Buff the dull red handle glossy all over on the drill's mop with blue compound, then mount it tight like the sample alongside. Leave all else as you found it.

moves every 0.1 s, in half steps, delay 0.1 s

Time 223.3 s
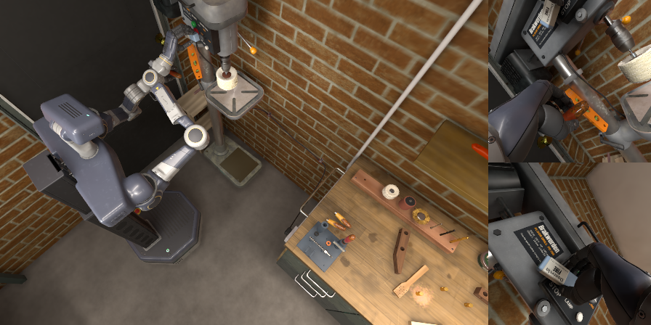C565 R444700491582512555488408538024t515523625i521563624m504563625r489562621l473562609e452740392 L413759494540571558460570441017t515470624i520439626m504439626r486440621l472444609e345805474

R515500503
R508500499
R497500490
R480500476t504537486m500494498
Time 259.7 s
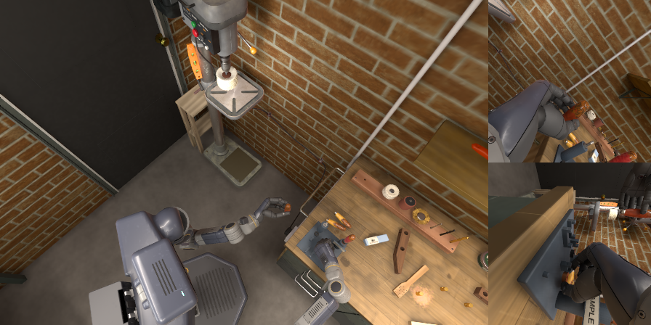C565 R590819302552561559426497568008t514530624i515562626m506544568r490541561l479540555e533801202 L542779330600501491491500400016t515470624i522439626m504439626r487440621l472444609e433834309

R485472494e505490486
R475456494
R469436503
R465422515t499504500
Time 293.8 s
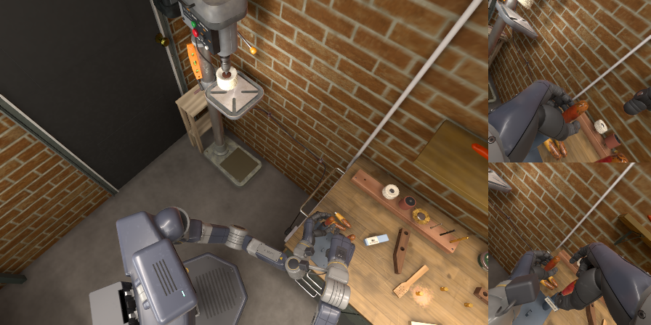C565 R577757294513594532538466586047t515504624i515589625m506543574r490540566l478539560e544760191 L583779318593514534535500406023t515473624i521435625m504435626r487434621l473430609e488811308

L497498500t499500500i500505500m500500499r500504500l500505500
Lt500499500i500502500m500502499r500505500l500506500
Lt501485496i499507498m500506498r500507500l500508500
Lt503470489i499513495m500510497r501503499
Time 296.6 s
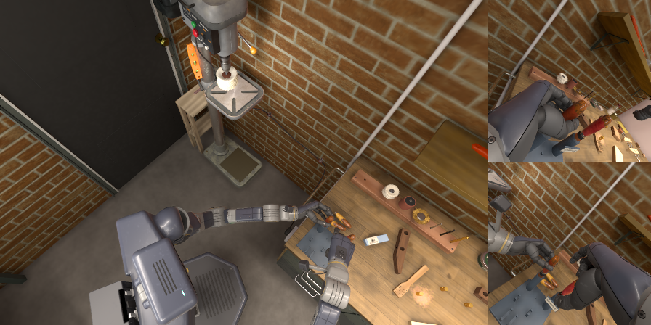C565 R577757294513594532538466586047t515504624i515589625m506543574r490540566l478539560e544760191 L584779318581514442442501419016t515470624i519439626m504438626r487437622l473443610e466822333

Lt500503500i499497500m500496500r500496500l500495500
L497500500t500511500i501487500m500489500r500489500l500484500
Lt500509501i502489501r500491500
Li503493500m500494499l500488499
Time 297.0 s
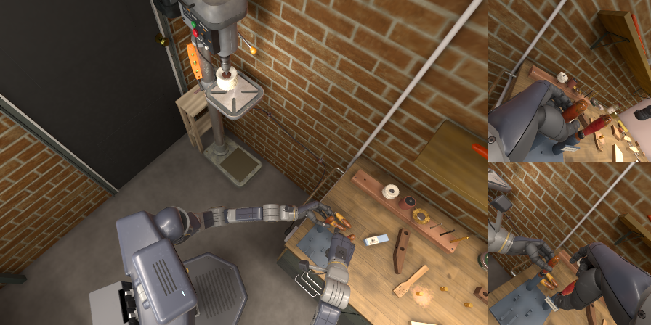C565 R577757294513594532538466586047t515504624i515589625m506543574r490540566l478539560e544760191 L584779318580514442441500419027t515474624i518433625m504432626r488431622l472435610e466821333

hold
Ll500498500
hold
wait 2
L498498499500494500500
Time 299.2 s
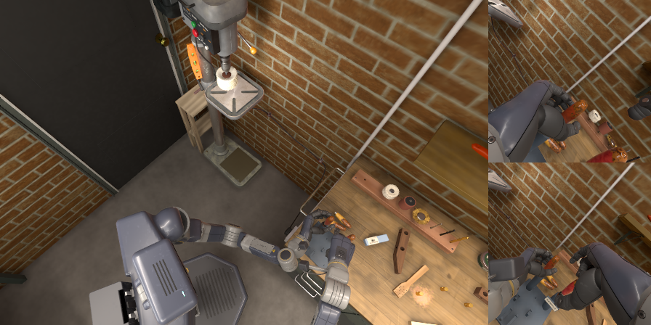C565 R577757294513594532538466586047t515504624i515589625m506543574r490540566l478539560e544760192 L584779318597514520520500402028t515474625i521432625m504431625r488431622l472428609e483816311

L497498500500500500500t500495500i500505500m500504500r500505500l500505500
Lt500496500i500506500m500504500r500505500l500505500
Lt500501500i500501500m500504501r500501500l500506500
Lm500505500l500506500
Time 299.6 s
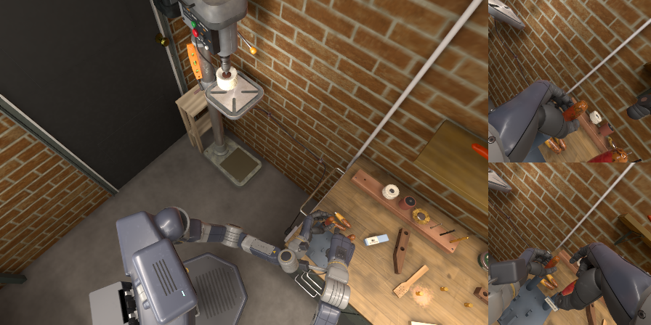C565 R577757294513594532538466586047t515504624i515589625m506543574r490540566l478539560e544760192 L583779318597514521521500402019t515471625i521437626m504435625r487436622l472434609e483815310

Lt501490497i500506498m500501499r500502499l500505500
Lt502474492i500514496m500504498r500504499
Lt504463484i499519493m500507496r500505498
Lt504462482i499521491m500510495r501506498
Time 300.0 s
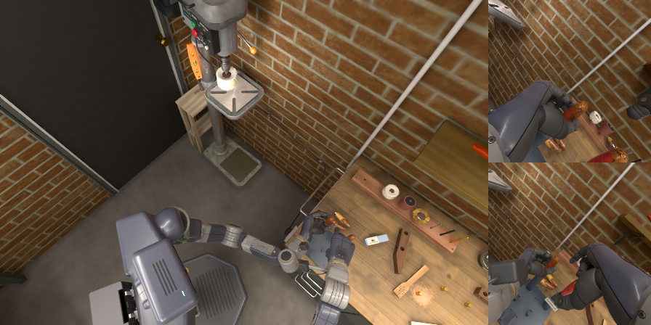C565 R577757294513594532538466586047t515504624i515589625m506543574r490540566l478539560e544760192 L583779318597514521521500402017t515470624i521439626m504437625r487437622l472441609e483815310

Li498522491l500501500
Lt504464483i498522491
hold
L497500500
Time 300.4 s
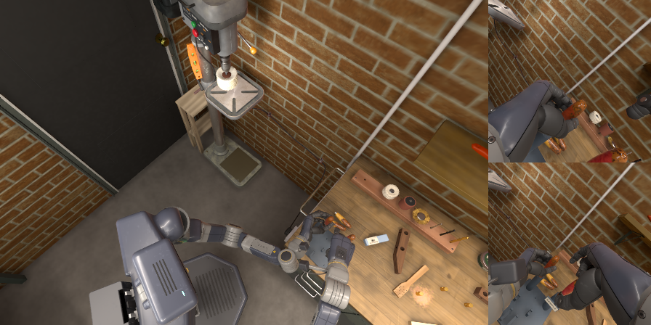C565 R577757294513594532538466586047t515504624i515589625m506543574r490540566l478539560e544760192 L583779318597514521521500402015t515467624i519439625m503437625r488437622l472442609e483815310

L497500500498506499500
L498500503498512499500
L498500503498520499500
L498502503500530500500
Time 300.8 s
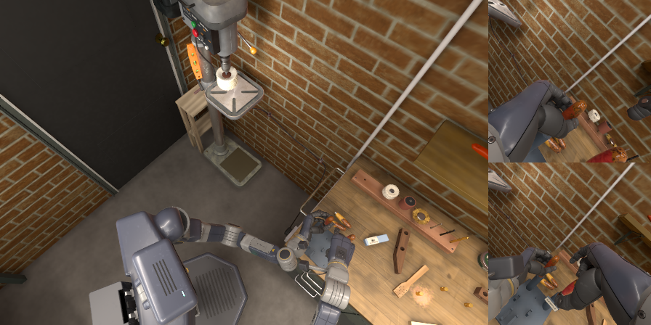C565 R577757294513594532538466586047t515504624i515589625m506543574r490540566l478539560e544760192 L584779318598514517517500401014t515468624i520439625m503437624r488437622l472442609e482816312

L497502505500534500500
L498502506498536499500
L499502504498538499500
L499502504500538500500
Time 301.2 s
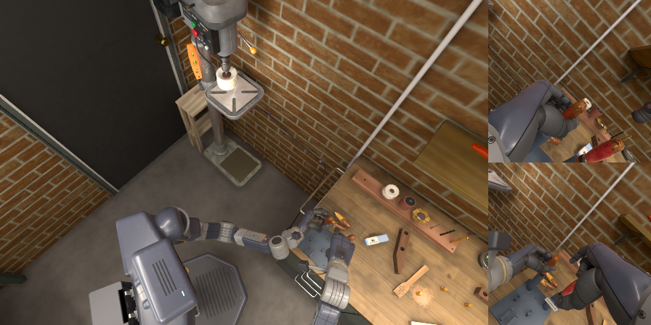C565 R577757294513594532538466586047t515504624i515589625m506543574r490540566l478539560e544760192 L584779318599514493493500400014t515467624i520440625m503437624r488437621l472442609e475821316

L499502504499538502500
L499502504497538500500
L500502503498536499500e482500539
L499502502500532500500
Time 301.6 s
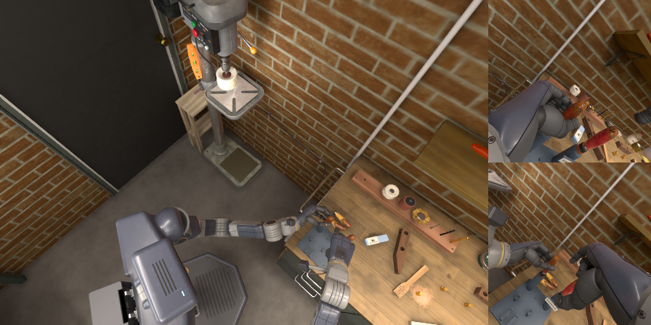C565 R577757294513594532538466586047t515504624i515589625m506543574r490540566l478539560e544760192 L584779318593514466465500406014t515467624i520440625m503437624r488437621l472442609e469823322

L499502502500524500500
L499502502499516502500t502472489i500516494m501507498r500504499
L497502500499508502500t501490497i500506498m500502499r500501500
Lt500501500i500499500m500499500r500499500l500499500
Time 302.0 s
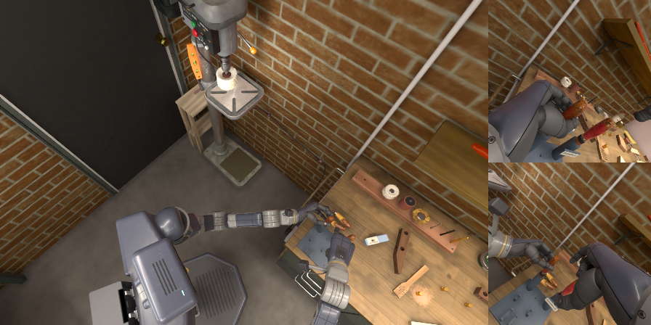C565 R577757294513594532538466586047t515504624i515589625m506543574r490540566l478539560e544760192 L584779318585514449449500414014t515468624i520440625m504437624r488437621l472442609e467823329

L498502499t500502500i500498500m500498500r500498500l500497500
Lt500503500i500497500m500497500r500497500l500496500
Lt500503500i500496500m500496500r500496500l500495500
Lt500511500i500489500m500489501r500489500l500488500
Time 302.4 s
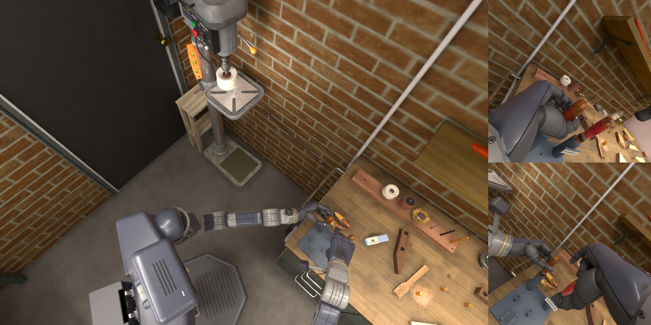C565 R577757294513594532538466586047t515504624i515589625m506543574r490540566l478539560e544760192 L584779318584514448448500415020t515471624i520437626m504435624r488435622l472439609e466823329

Li501490500m500492501r500492500
Lt500507500l500490500
Ll500493500
hold
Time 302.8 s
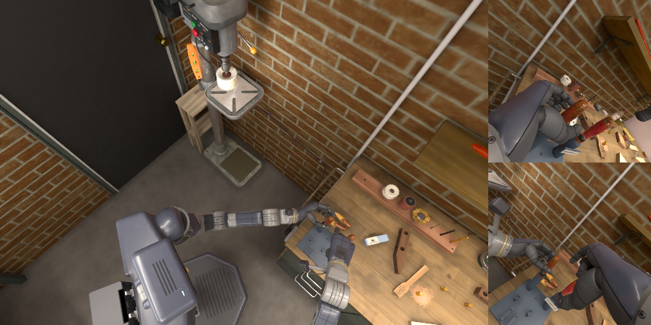C565 R577757294513594532538466586047t515504624i515589625m506543574r490540566l478539560e544760192 L584779318584514448448500415040t515480624i520426626m503426625r487425622l472427610e466823329

hold
hold
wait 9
L498498499500496500500
L497498498500488500500
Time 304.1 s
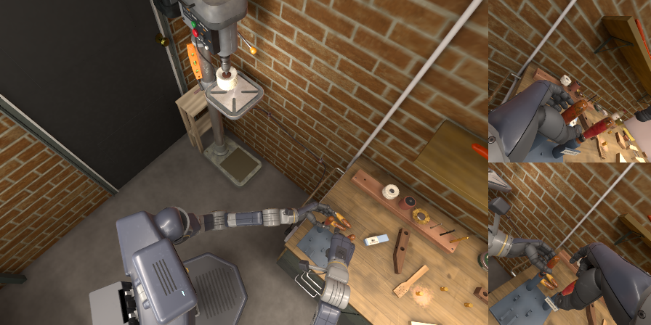C565 R577757294513594532538466586047t515504624i515589625m506543574r490540566l478539560e544760192 L584779318584514448448500415041t515481625i521425626m503426625r487425622l472423610e466823329

L495500497500478500500
L496500495500470500500
L499500494500466500500
L498498496500464500500
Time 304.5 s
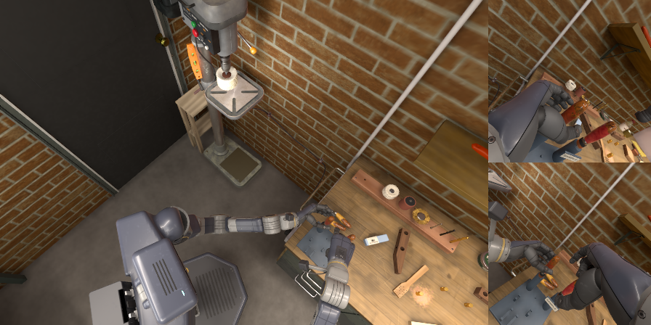C565 R577757294513594532538466586047t515504624i515589625m506543574r490540566l478539560e544760192 L584779318591514461461500408041t515481625i521425626m503426625r487425622l472423610e468824324

L497498498500462500500
L498498496501462498500
L498498496501464498500
L498498496500464500500t500494500i500505500m501504500r500505500l500503500
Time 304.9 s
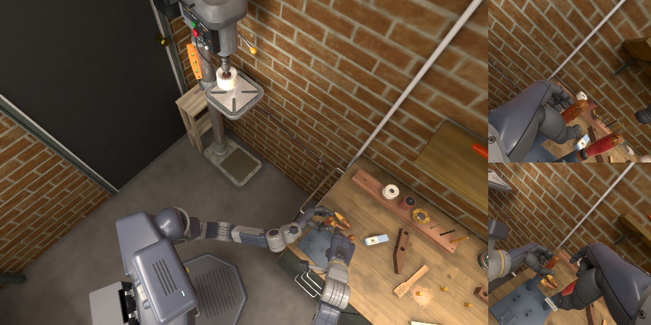C565 R577757294513594532538466586047t515504624i515589625m506543574r490540566l478539560e544760192 L584779318598514488488500401041t515481625i521425626m503426625r487425622l472423610e473822316

L498496496500464500500i500506500m501505500l500504500
L496496495500466500500t500494500i500506500m500505500r500505500
L495496497500476500500t500495500i500506500m500505500r500506500l500504500
L496496499500484500500t500495500i500506500m500505500r500505500l500504500
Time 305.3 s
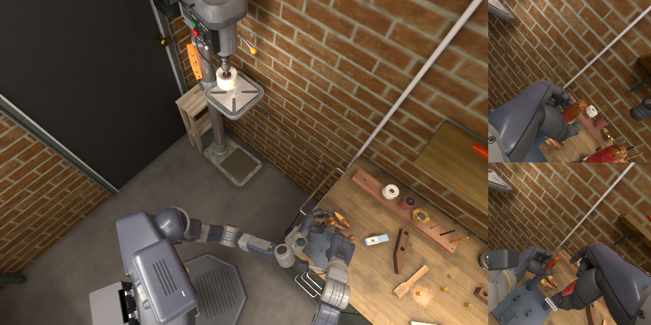C565 R577757294513594532538466586047t515504624i515589625m506543574r490540566l478539560e544760192 L584779318598514514514500401030t515476625i521431626m504430625r488430622l472426610e481818311

Lt500495500i500506500m500505500r500506500l500504500
Lt500495500i500506500m500505500r500506500l500505500
Lt499500500i500506500m500505500r500506500l500505500
Lt500498499i500502499m500501499r500501499l500507500
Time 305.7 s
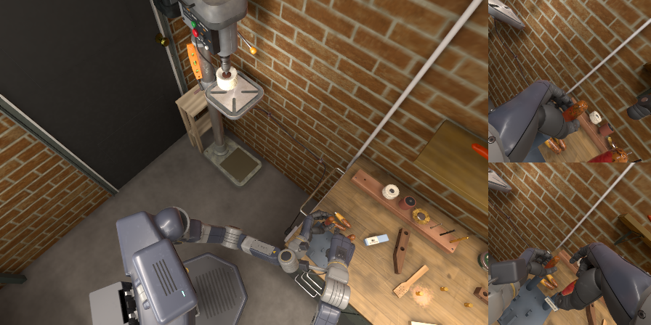C565 R577757294513594532538466586047t515504624i515589625m506543574r490540566l478539560e544760192 L583779318597514521521500402019t515471625i521438626m504436626r487437622l472431610e483816309

Lt501483495i500507497m500502498r500503499l500508500
Lt503468488i500513494m500505497r500504498
Lt504462482i499519492m500509496r501505498
Lt504465483m500510496r501507498
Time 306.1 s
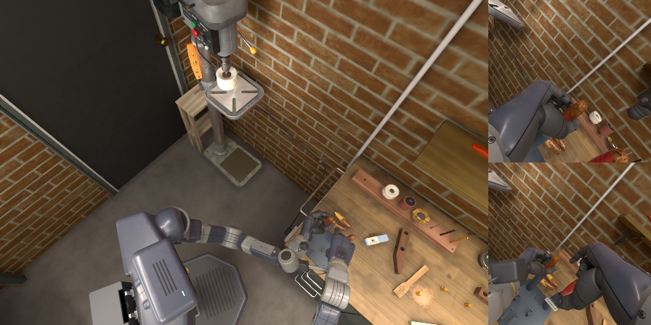C565 R577757294513594532538466586047t515504624i515589625m506543574r490540566l478539560e544760192 L584779318597514521521500402015t515469624i521439625m504437625r487437622l472440610e483816309

L496498499t504467484i499520492
Lt504468485
Lr501508497
hold
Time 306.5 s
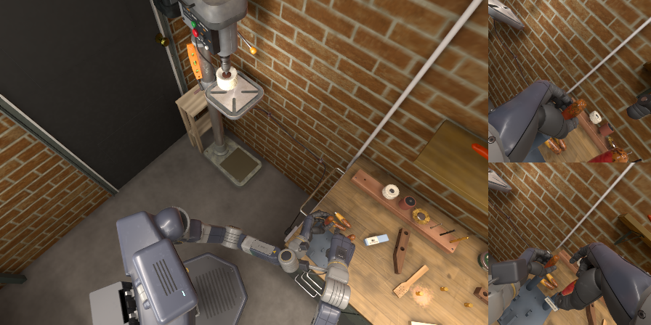C565 R577757294513594532538466586047t515504624i515589625m506543574r490540566l478539560e544760191 L584779318597515521521501402013t516466623i522440625m503437625r487437622l472441610e483816309

hold
L494498501498504499500
L496498502498512499500
L495498504498522499500
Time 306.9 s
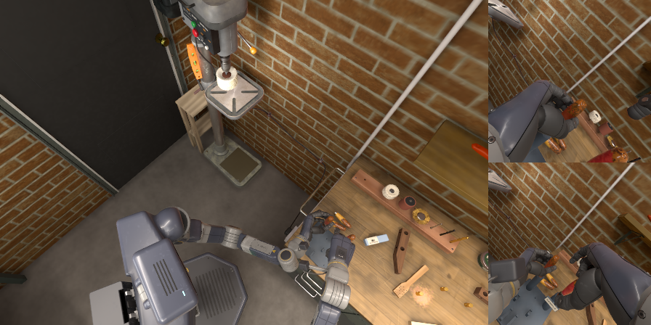C565 R577757294513594532538466586047t515504624i515589625m506543574r490540566l478539560e544760191 L584779318597514519519500402013t516467623i522440625m503437625r488437622l472441610e482816309

L495500504498530499500e471520531
L497500505500534500500
L497500505500538500500
L497500505498538499500
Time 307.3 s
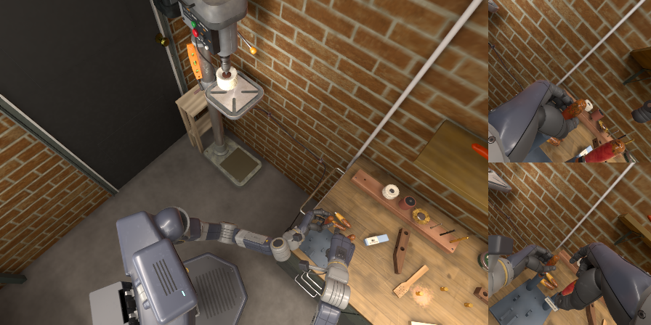C565 R577757294513594532538466586047t515504624i515589625m506543574r490540566l478539560e544760191 L584779318599515497496501400013t516467623i522440625m503437625r488437622l472441610e477820314

L497500505498538499500
L497500505500538500500
L498500503500538500500
L499500504497536500500
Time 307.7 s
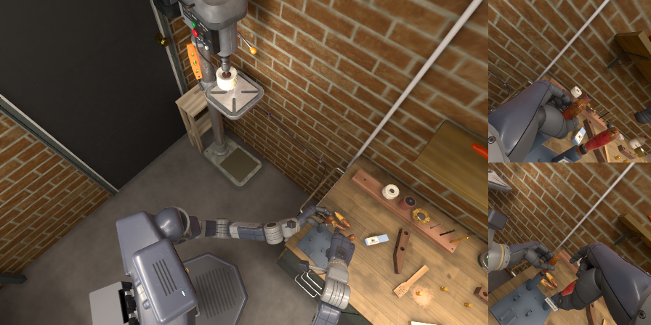C565 R577757294513594532538466586047t515504624i515589625m506543574r490540566l478539560e544760191 L584779318594514469469501405013t516466623i522440625m503438625r488437622l472441610e470823320

L498500503497532500500
L498500503500524500500
L498500503500516500500t502475490i498515494m501507497r500505498
Lt500491497i499505498m500503499r500502499
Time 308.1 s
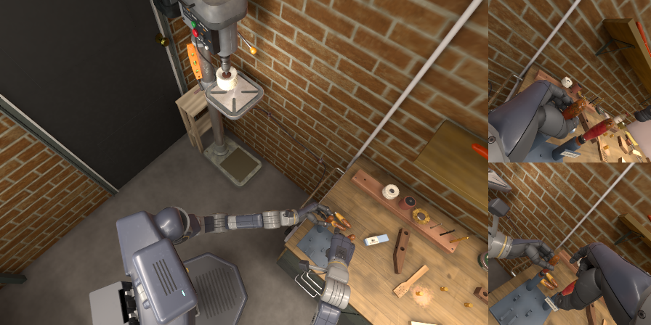C565 R577757294513594532538466586047t515504624i515589625m506543574r490540566l478539560e544760191 L584779318586514450450501414012t516467623i522441625m503438625r488437622l472441610e467823326

L497500500497504500500t500501500i500499500m500499500r500499500l500499500
Lt500502500i501498500m500498500r500498500l500497500
L497500500500500500500t500502500i501497500m500497500r500497500l500496500
Lt500503500i500496500m500496500r500496500l500495500
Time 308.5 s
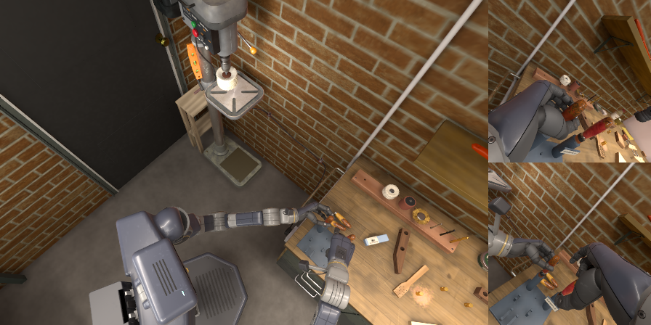C565 R577757294513594532538466586047t515504624i515589625m506543574r490540566l478539560e544760191 L584779318584514448447500415018t516469624i523438625m504436625r487435622l472439610e467823328

Lt499512500i499488500m500489500r500490500l500485500
Lt499511500m500492500
Lt499507500i499493500
L497498500i499498500l500497499
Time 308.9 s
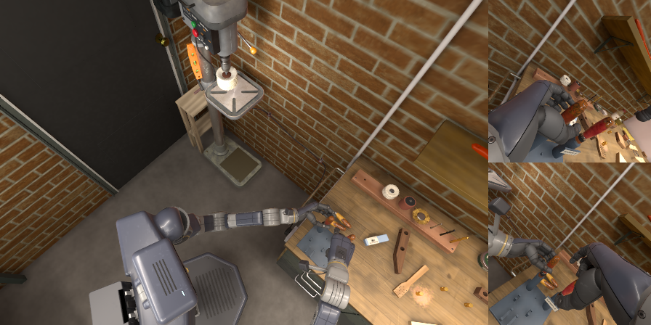C565 R577757294513594532538466586047t515504624i515589625m506543574r490540566l478539560e544760192 L584779318584514448447500415038t515480624i522427625m504426625r487426622l472425610e467823328

hold
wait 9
L497498498500494500500
L497498498500488500500
L497500498500480500500
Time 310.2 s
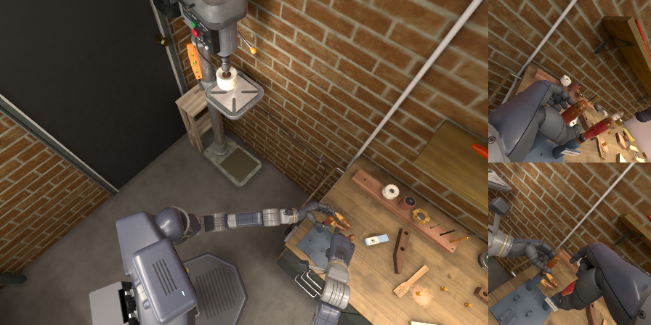C565 R577757294513594532538466586047t515504624i515589625m506543574r490540566l478539560e544760192 L584779318585514449449500414040t515481624i521426625m504426625r487425622l472423609e467823327

L498500496500470500500
L496500495500464500500
L496500495500464500500
L498498496500464500500e524490476
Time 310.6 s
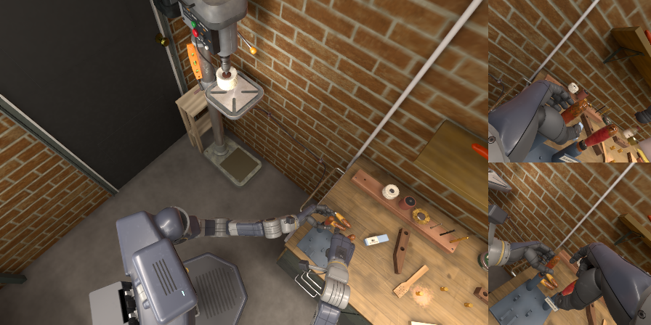C565 R577757294513594532538466586047t515504624i515589625m506543574r490540566l478539560e544760192 L584779318594514468467500406040t515481624i521426625m504426625r487425622l472423609e469824320

L498498496500462500500
L498498496500462500500
L498498496500462500500t500496500i500504500m500504500r500504500l500505500
L498496496501464498500t500495500i500505500r500505500l500506500
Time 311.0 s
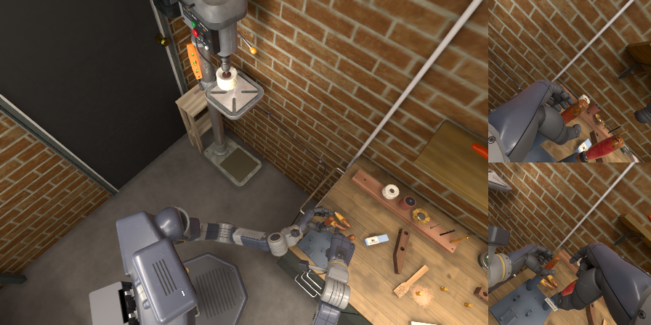C565 R577757294513594532538466586047t515504624i515589625m506543574r490540566l478539560e544760192 L584780318599515494494500400040t515481624i521426625m504426625r487425622l472423609e475821314

L496496495501468498500i500505500m500504500r500505500l500506500
L495496497500476500500t500497500i500505500m500504500r500505500l500505500
L496496499500484500500t500497500i500505500m500504500r500505500l500505500
L496498499i500505500m500504500r500505500l500505500
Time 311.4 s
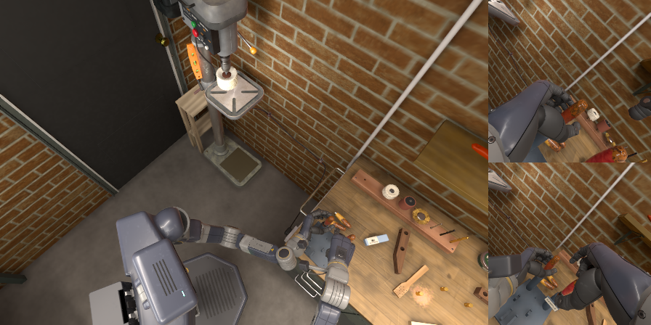C565 R577757294513594532538466586047t515504624i515589625m506543574r490540566l478539560e544760192 L584779318597514518518500402029t515476624i521432625m504431625r487431622l472430609e481817309

Lt500497500i500505500m500504500r500505500l500505500
Lt500497500i500505500m500504500r500505500l500505500
Lt500497500i500505500m500504500r500505500l500505500
Lt500501500i500500499m500504500r501500500l500505500
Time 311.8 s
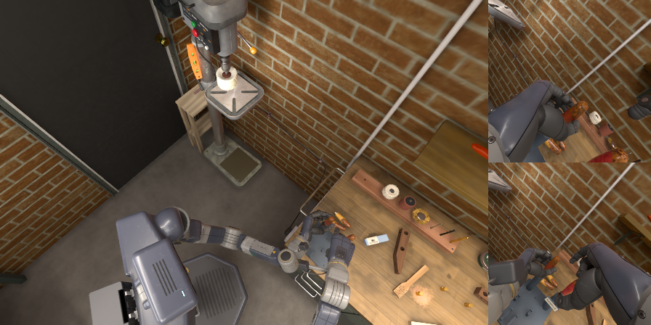C565 R577757294513594532538466586047t515504624i515589625m506543574r490540566l478539560e544760192 L583779318597514521521500402021t515473624i521438626m504436625r487437622l472437609e482816308

Lt499500500i500502499m501500500r500501500
Lt501486497i499508498m501502499r500503499
Lt503472490i499516495m500506497r500504499
Lt504464484i499521492m500510496r501506498
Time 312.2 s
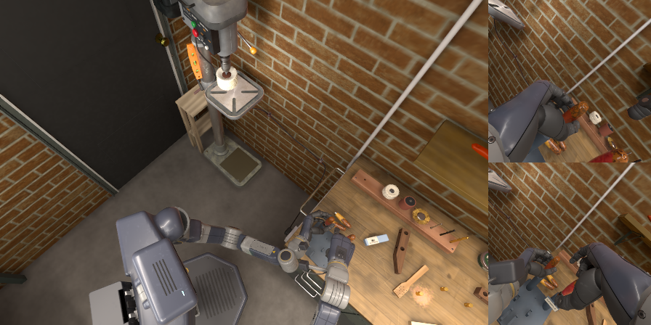C565 R577757294513594532538466586047t515504624i515589625m506543574r490540566l478539560e544760192 L583779318597514521521500402019t515472624i521439625m504437625r487438622l472442609e482816308

Li499521491m500510496
Lt504466485i498522491m501511496r501507498l500501500
hold
hold
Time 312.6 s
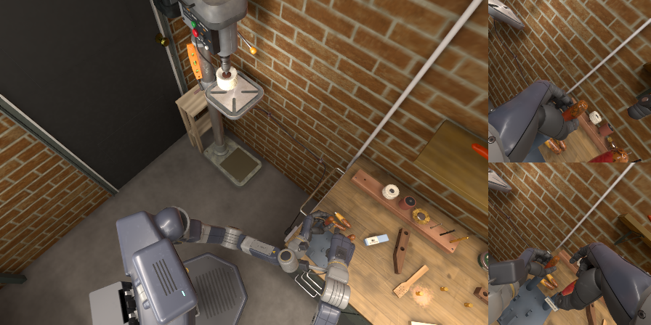C565 R577757294513594532538466586047t515504624i515589625m506543574r490540566l478539560e544760192 L583779318597514521521500402015t515469624i520439626m504438625r488438622l472442609e482816308

L498500499498504499500i503523491
L499500502497512500500
L498500503499522502500
L498498503500530500500t503466485i496520491
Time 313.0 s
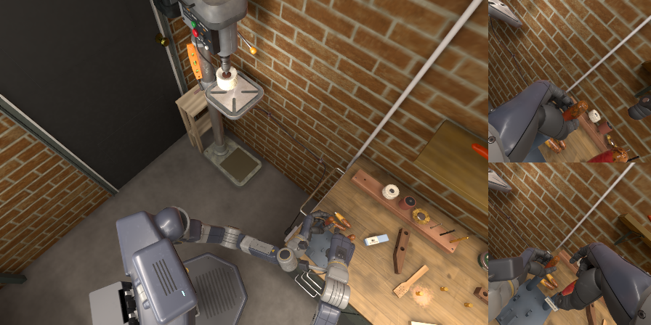C565 R577757294513594532538466586047t515504624i515589625m506543574r490540566l478539560e544760192 L583779318598514517517500401015t516469624i524441626m505439625r488438622l472443609e481817309

L498498503500534497500
L497498505500536497500
L498500503500538500500
L499500504500538500500
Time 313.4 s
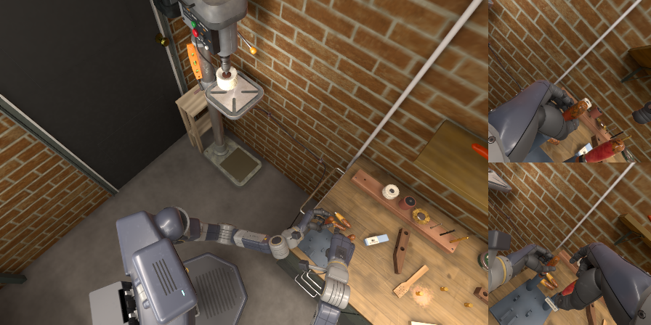C565 R577757294513594532538466586047t515504624i515589625m506543574r490540566l478539560e544760192 L584779318599514493493500400014t516469624i523441626m505439625r488438622l472443609e474822314

L498500503498536499500
L498500503498536499500e481504538
L499500502500536500500
L499500502500534500500
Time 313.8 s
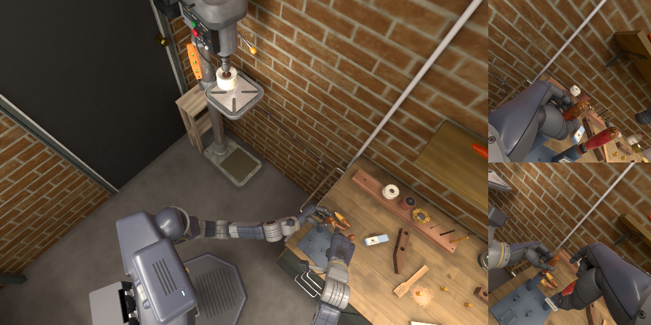C565 R577757294513594532538466586047t515504624i515589625m506543574r490540566l478539560e544760191 L584779318593514466466500406014t516469624i522442625m505439625r488439622l472443609e469824320

L499500502499526502500
L496500502497516500500t502475490i498515494m500507497r500505498
L496500499498508499500t500491497i499505498m500502499r500502499
L496500499t500501500i500499500m500499500r500499500l500499500
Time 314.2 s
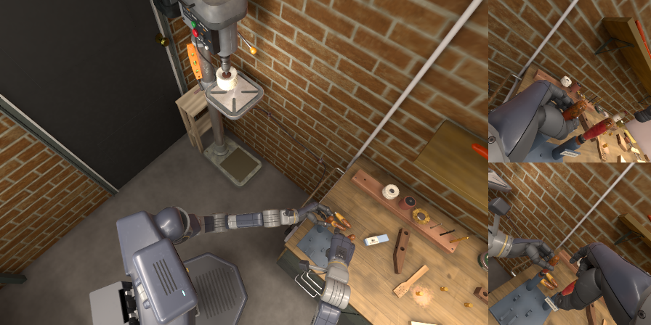C565 R577757294513594532538466586047t515504624i515589625m506543574r490540566l478539560e544760191 L584779318585514449448500414013t516469624i522442625m505439625r488438622l472443609e467823327

Lt500502500i500498500m500498500r500498500l500497500
L496500499499500502500t500503500i500497500m500497500r500497500l500496500
Lt500504500i500497500m500496500r500496500l500495500
Lt500511500i500486499m500488499r501490500l500484500
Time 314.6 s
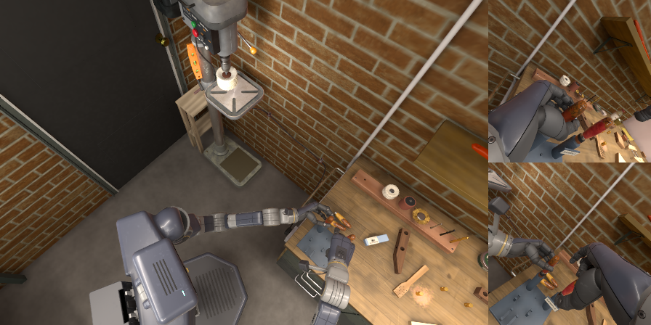C565 R577757294513594532538466586047t515504624i515589625m506543574r490540566l478539560e544760191 L584779318584514448447500415019t516471624i522438626m505436625r487436622l472440609e466823327

Lt500509500i499486499m500490500r500490500
L499500502i499491499m500494500l500489500
Li499498500r500498500
Lt500500501
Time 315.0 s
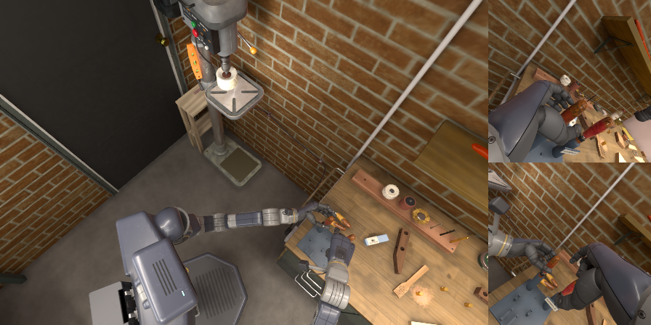C565 R577757294513594532538466586047t515504624i515589625m506543574r490540566l478539560e544760192 L584779318584514448447500415041t515481624i521425625m505425625r488425622l472425609e466823327

Li500501501
hold
hold
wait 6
L498498499500494500500
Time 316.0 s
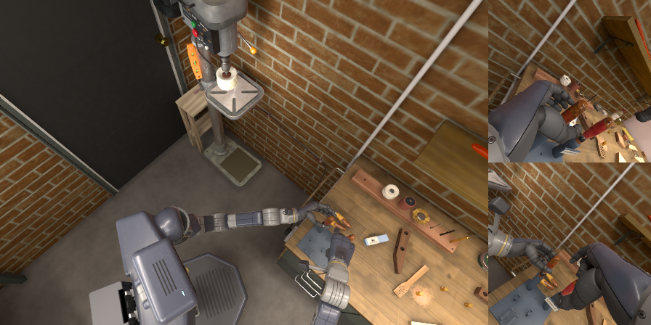C565 R577757294513594532538466586047t515504624i515589625m506543574r490540566l478539560e544760192 L584779318584514448447500415040t515481625i521426626m505425625r488425622l472424609e467823327

L497498498500488500500
L496500495500478500500
L497500498500470500500
L496500495500466500500
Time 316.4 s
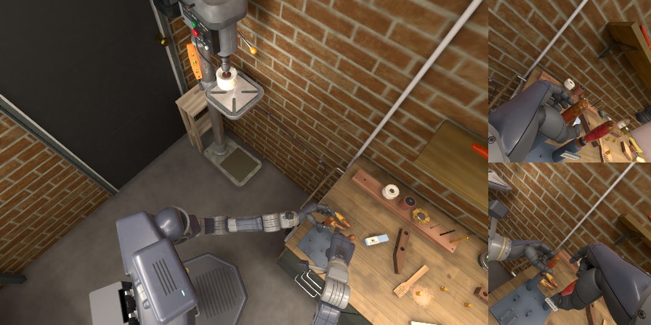C565 R577757294513594532538466586047t515504624i515589625m506543574r490540566l478539560e544760192 L584779318590514458458500409040t515481625i521426626m505425625r488425622l472424609e467824324

L498500496500464500500
L498498496500462500500
L498496496500462500500
L498498496500462500500
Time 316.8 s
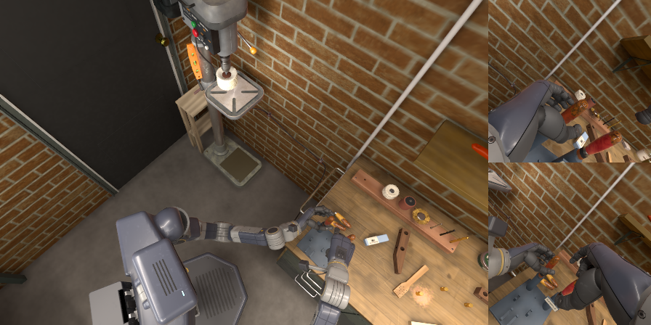C565 R577757294513594532538466586047t515504624i515589625m506543574r490540566l478539560e544760192 L584779318598514484484500401040t515481625i521426626m505425625r488425622l472424609e471823316

L498498496501462498500t500495500i500505500m499504501r500505500l501505500
L498498496501464498500t500494500i500506500
L496496495500468500500i500506500m500505500r500505500l500505500
L495496497500476500500t499495500i500506500m500506500r500506500l500505500
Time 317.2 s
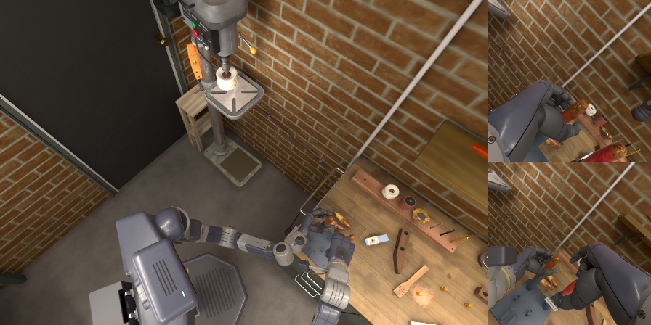C565 R577757294513594532538466586047t515504624i515589625m506543574r490540566l478539560e544760192 L584779318598514511511500401031t516476625i521431626m504429626r488430622l473428609e478820310

L496496499500484500500t499495500i500506500m500506500r500506500l500505500
Lt500495500i500506500m500506500r500506500l500505500
Lt500495500i500507500m500506500r500506500l500505500
Lt500499500i500507500m500506500r500501500l500505500
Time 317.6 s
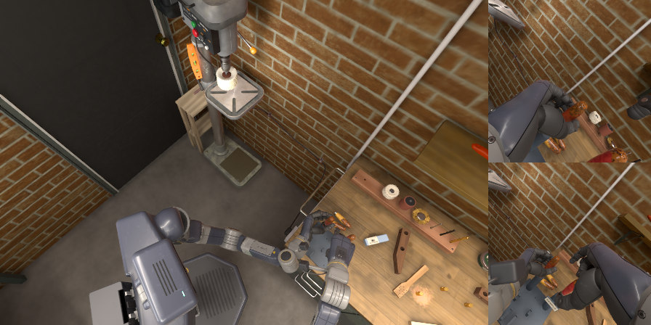C565 R577757294513594532538466586047t515504624i515589625m506543574r490540566l478539560e544760192 L584779318597514521521500402020t515471625i521437626m504436626r488436622l473434609e482817307

Lt500497499i500503499m500501499r500502499l500507500
Lt502482495i499508497m500503498r500503499l500506500
Lt503469488i499514494m501507497r500504499
Lt505461482i499520492m501510496r500505498
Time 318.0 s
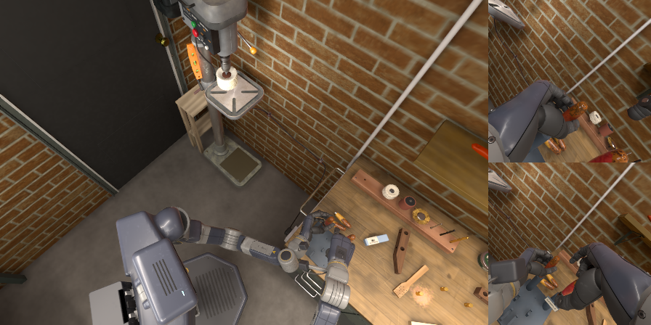C565 R577757294513594532538466586047t515504624i515589625m506543574r490540566l478539560e544760192 L584779318597514521521500402016t515470625i521440626m504438625r488437622l472442609e482817307

Lt504464482i499520491m501511495r501506498
L496498499t504464483i498521491m500512495l500501500
Lt503466484
hold
hold
